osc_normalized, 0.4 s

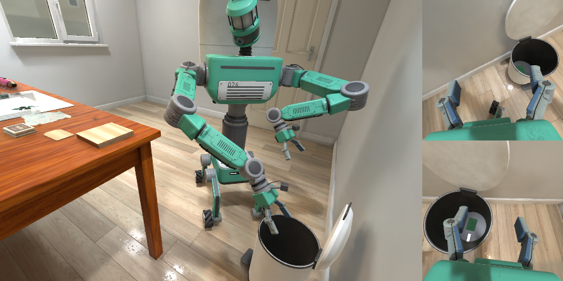R 659 -23 503, 58 41 -70, 57 -82 0, 87. L 388 184 603, 61 36 -70, 50 -86 0, 116. Base. Camera 1071 -380 1059, -87 19 -45, 19 98 4

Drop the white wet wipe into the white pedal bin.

[0.023, -0.443, 0.420, -0.025, 0.025, -0.038, -0.45, 0.000, -0.002, 0.001, 0.000, 0.000, 0.000, -1.00, 0.000, 0.000, 0.000]
